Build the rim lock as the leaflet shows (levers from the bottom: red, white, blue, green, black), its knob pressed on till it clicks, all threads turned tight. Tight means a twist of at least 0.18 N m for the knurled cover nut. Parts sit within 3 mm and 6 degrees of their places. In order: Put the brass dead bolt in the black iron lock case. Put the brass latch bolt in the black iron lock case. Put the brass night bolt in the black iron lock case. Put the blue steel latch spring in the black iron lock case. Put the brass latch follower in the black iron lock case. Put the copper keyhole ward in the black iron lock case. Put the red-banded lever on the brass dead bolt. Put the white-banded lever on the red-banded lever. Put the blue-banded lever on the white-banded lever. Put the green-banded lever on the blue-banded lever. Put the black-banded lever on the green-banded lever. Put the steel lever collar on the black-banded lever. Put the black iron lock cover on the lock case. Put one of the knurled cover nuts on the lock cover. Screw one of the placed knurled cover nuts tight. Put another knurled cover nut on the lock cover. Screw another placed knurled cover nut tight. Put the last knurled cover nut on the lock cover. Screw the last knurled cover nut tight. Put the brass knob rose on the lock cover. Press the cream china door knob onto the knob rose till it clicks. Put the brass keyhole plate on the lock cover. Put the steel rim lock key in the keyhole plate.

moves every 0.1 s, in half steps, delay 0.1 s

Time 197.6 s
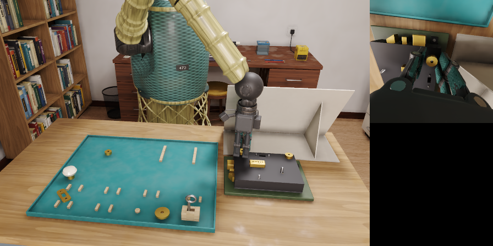C528 R550644465500600500531500595034e475502505

R501500502500436500500
R500500500500404500500
R499500498500394500500
R500500500500394500500
R502500503501394502500
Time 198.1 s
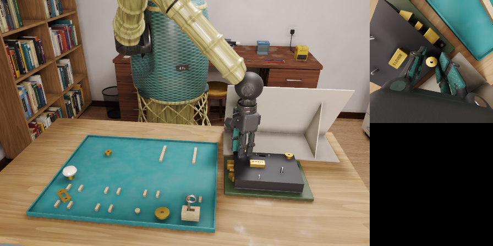C528 R550644464500600500459500591034e466507498

R501500502501396502500
R499502498502394499500
R499500498502394499500
R500500500500394500500e468538474
R502500503500394500500
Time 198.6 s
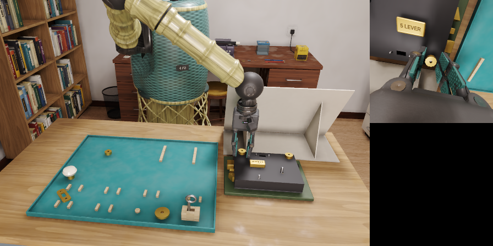C528 R550644464500600500401500512034e453520487

R502500503500396500500
R500500500502396499500
R499500498503394500500
R500502500501394502500
R501500502500396500500
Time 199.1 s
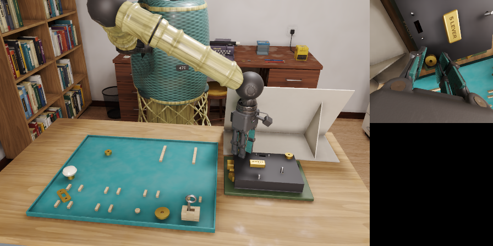C528 R550644464500600500438500422034e445531481

R501500502500398500500
R500500500500400500500
R500500500502398499500
R501500502503400500500
R500500500500400500500
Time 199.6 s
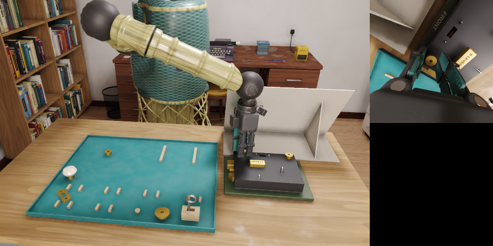C528 R550644465500600500531500405034e440540477

R500500500500398500500
R501500502500400500500
R501500502500400500500
R501500502501398502500
R500500500501398502500
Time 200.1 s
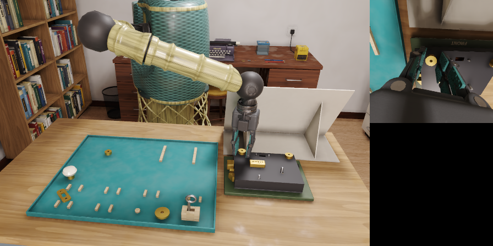C528 R550644465500600500596500473034e437548475

R500500500500400500500
R500500500500400500500
R500500500500398500500
R500500500500398500500
R500500500501400502500
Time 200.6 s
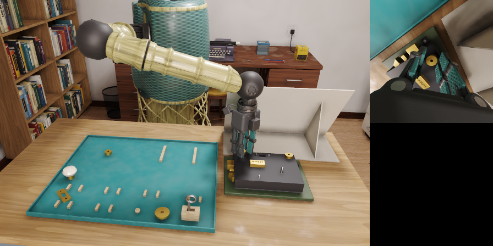C528 R550644465500600500576500565034e435553473

R501498502501422502500
R501500502500452500479
R501500502500478500500
R500500500500498500500
R500500500500520500500
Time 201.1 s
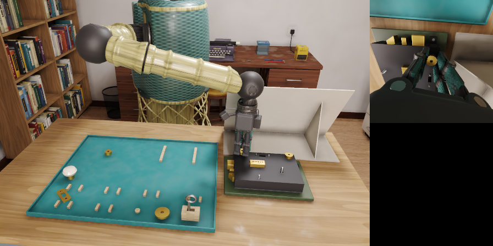C528 R550644465500600500535500594022e434556473

R500500500500546500500
R500500500500568500500
R500500500500586500500
R500500500500596500500
R500500500497600500500
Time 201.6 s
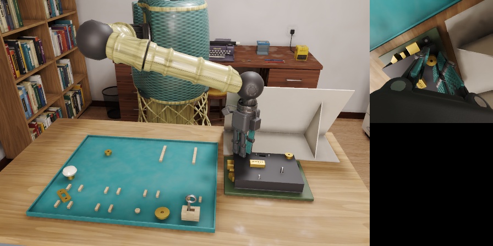C528 R550644465500600501581500559022e435554473

R500500500497598500500
R500500500500598500500
R500500500500600500500
R500500500500602500500
R500500500500604500500e506482505
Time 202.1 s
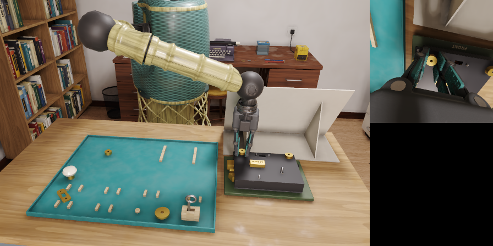C528 R550644465500600500595500467022e437548475

R500500500498604501500
R500500500498604501500
R500500500498602501500
R500500500498602501500
R500500500497604500500
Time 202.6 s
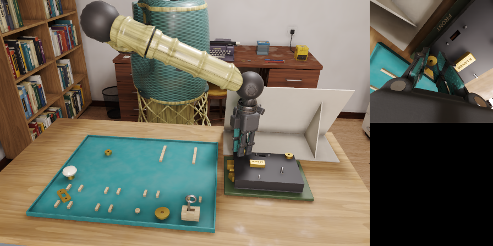C528 R550644465500600501524501403022e439541477

R500500500497602500500
R500500500498602501500
R500500500498604501500
R500500500498604501500
R502500499498602501500
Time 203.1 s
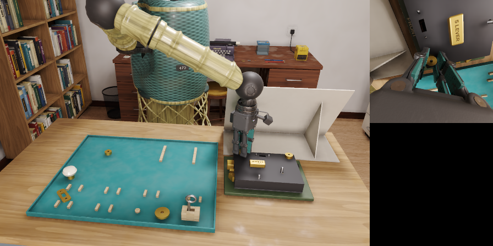C528 R550644465501600500431501427022e444532480

R500500500498602501500
R500500500498604501500
R500500500498604501500e538454527
R500500500498604501500
R500500500498604501500
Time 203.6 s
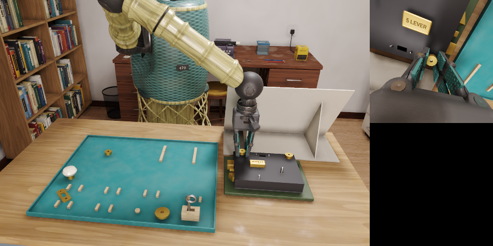C528 R550644465501600500402501518022e451522486

R500500500498604501500
R500500500500604503500
R500500500500604503500e552456539
R500500500498602501500
R500500500498600501500
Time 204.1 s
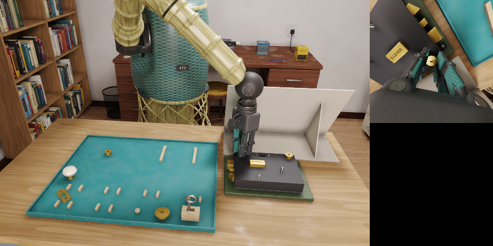C528 R550644465500600500462500593022e462510494

R500500500498596501500
R500500500498586501512e563466547
R500500500500550503500
R502500499498516501500
R499500498
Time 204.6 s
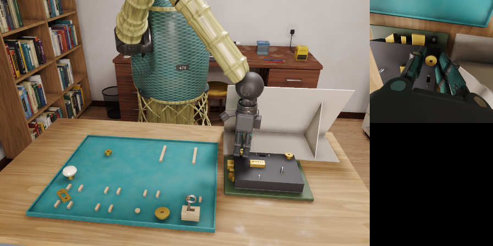C528 R551644465500600500531500595034e475502505

hold
hold
hold
hold
hold
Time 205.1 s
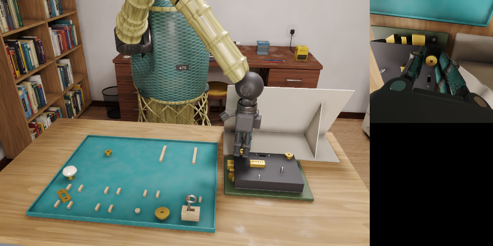C528 R550644465500600500531500595034e476502505

hold
R500500500501454502500e480512483
R500500500501408502500
R500500500502396499500
R500500500502394499500
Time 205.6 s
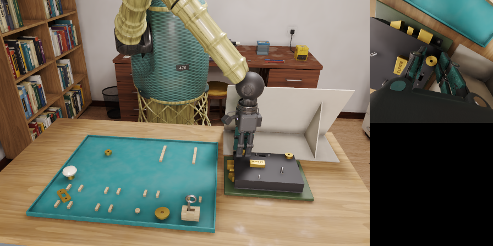C528 R550644465500600500486500599034e471504501

R501500502500394500500
R503500500500394500500
R500500500502394499500
R499500498502394499500e459542469
R500500500500394500500
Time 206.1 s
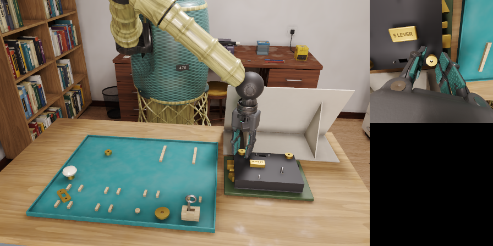C528 R550644465500600500408500540034e456516489

R501500502500394500500
R501500502500394500500
R500500500500394500500
R500502500501396502500
R501502502501394502500
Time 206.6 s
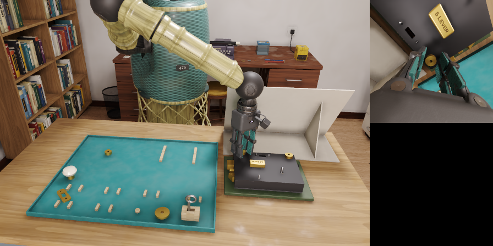C528 R550644465500600500418500442034e447527482

R500500500502396499500
R500500500502398499500
R500500500500400500500
R501500502500398500500
R501500502501398502500
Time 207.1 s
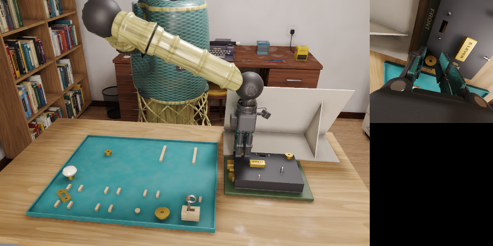C528 R550644465500600500504500400034e441538478

R500500500501400502500
R500500500500400500500
R501500502502398499500
R501500502501400502500
R500502500500398500500
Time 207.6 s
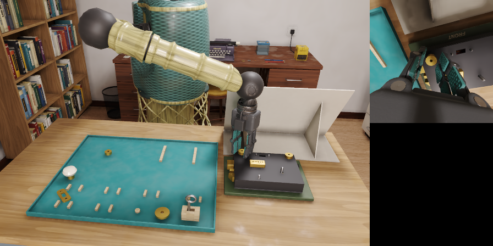C528 R550644465500600500585500448034e437546475

R500500500500398500500
R500500500500398500500
R501498502501400502500
R500500500501400502500
R500500500500400500500
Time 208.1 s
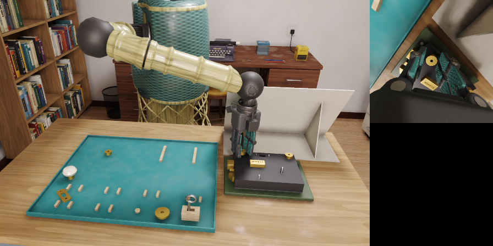C528 R550644465500600500591500541034e435552474

R500500500500400500500
R501500502500408500500
R501500502500438500500
R500500500501470502479
hold
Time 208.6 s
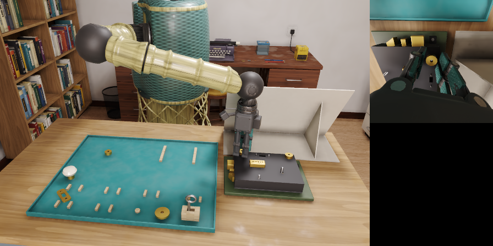C528 R550644465500600500537500593034e434556473

R501500502500508500500
R500500500499536498500
R500500500500560500500
R500500500500580500500
R500500500500594500500
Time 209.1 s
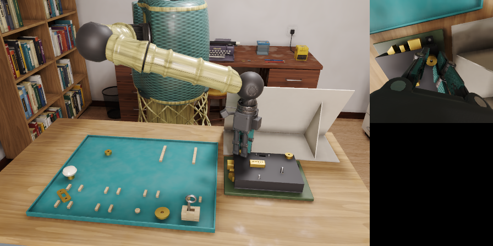C528 R550644465500600500563500577022e434555473

R500500500498598501500
R500500500498598501500
R500500500500598500500
R500500500500600500500e505484504
R500500500498600501500
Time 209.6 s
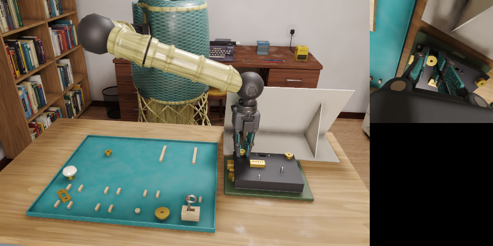C528 R550644465500600501600500494022e436549474

R500500500498602501500
R500500500497602500500
R500500500497602500500
R500500500500602500500
R500500500500604500500
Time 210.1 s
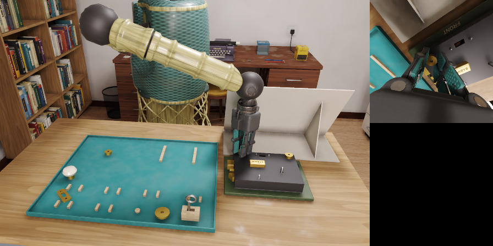C528 R550644465500600500550500414022e439543476

R500500500498606501500
R500500500498604501500
R500500500498602501500
R500500500498602501500
R500500500498604501500
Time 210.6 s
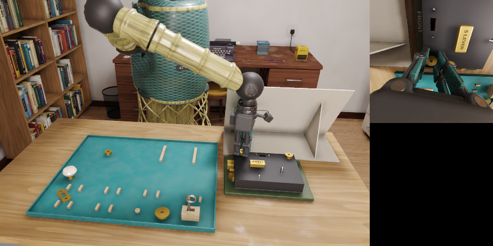C528 R550644465500600501454501411022e442535479

R500500500498602501500
R500500500498604501500
R500500500498602501500
R500500500498602501500e535454526
R500500500498604501500
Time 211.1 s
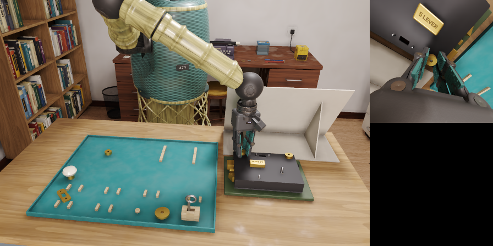C528 R550644465501600501400501490022e448526483

R500500500498602501500
R500500500498602501500
R500500500500604503500
R500500500500604503500
R500500500498602501500
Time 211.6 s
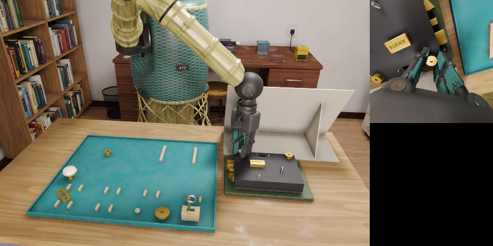C528 R550644465501600501438500579022e458514491

R500500500498602501500e558458544
R500500500498600501500
R500500500500592503512e561464547
R500500500500566503500
R500500500498528501500e531486524
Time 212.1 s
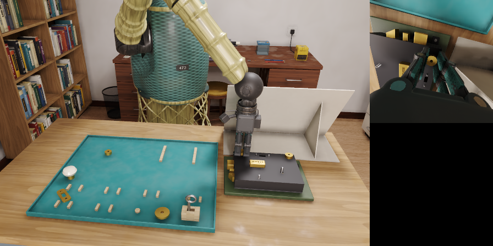C528 R550644465501600501525499597022e472503502

R500500500498504501500
hold
hold
hold
hold
R500500500500454500500
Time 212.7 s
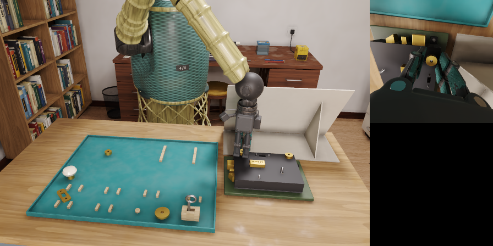C528 R550645465500600500531500595034e476502506

R500500500500408500500
R499500498500396500500
R500500500500396500500
R501500502500394500500
R501500502502394499500
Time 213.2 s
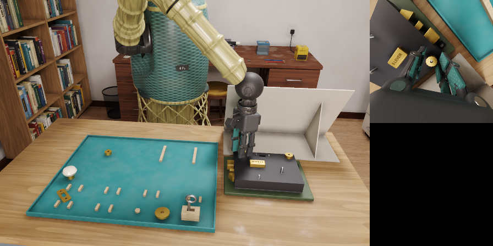C528 R550644465500600500457500590034e465509496

R500500500503394500500
R499500498500394500500
R501500502500394500500e467538472
R501500502500394500500
R500502500502396499500
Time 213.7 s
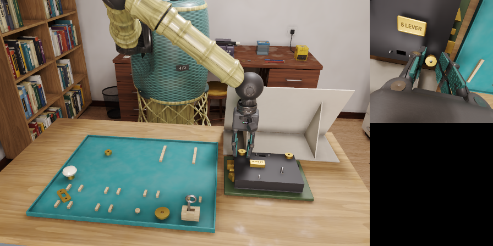C528 R550644465500600500400500510034e452521486

R500502500503394500500
R500500500500394500500
R501500502500394500500
R501500502500398500500
R500500500500400500500
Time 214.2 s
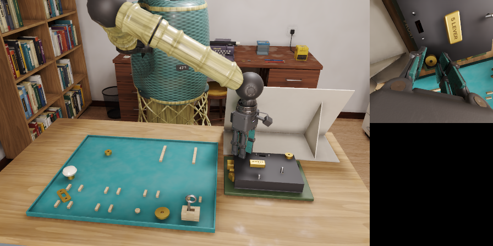C528 R550644465500600500440500420034e444532480

R500500500501398502500
R501500502501398502500
R501500502502398499500
R500500500502400499500
R500500500500398500500
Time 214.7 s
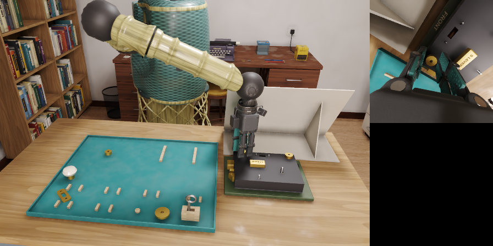C528 R550644465500600500533500406034e439541477

R500500500500400500500
R501500502501400502500
R501502502501398502500
R500500500500398500500
R500500500500400500500
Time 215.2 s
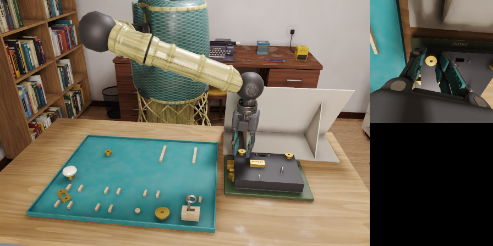C528 R550644465500600500597500475034e437548475

R500498500500400500500
R500500500500398500500
R500500500500398500500
R501500502501400502500
R501500502501410502500
